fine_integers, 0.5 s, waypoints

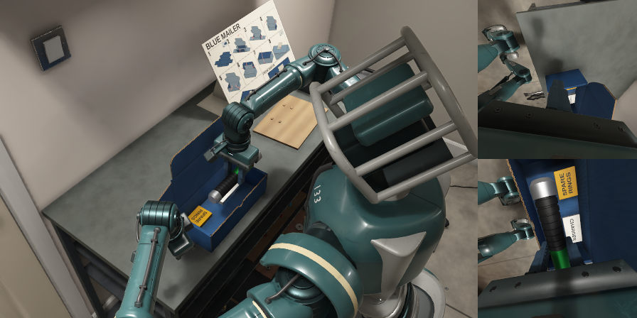R 404 -51 121, 4 0 -100, 100 3 4, 32. L 377 199 130, 17 -34 -92, 92 -28 27, 0. Base. Camera -71 588 979, 42 -57 -70, -80 -59 1
40398,-5065,12132,21706,22376,414,3203,37726,19868,12989,22467,15932,-879,0,0,0,0

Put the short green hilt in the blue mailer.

39895,-924,11143,21698,22397,485,2838,37723,19864,13038,22459,15924,-882,0,-9,-16,0
